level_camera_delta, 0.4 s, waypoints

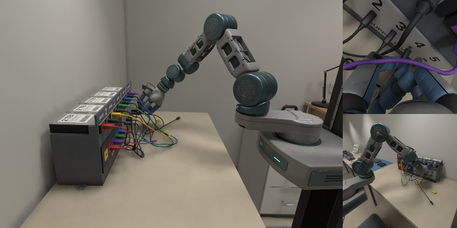R -148 341 1001, -66 75 3, 4 0 100, 0, tips 0 -5 155, -23 0 95, 0 9 155, 16 0 125. Base. Camera 434, 1 33 95, 100 -3 0

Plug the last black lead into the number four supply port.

R493499498500500500500t500514491i499500503m500483489r504500495 B500500500
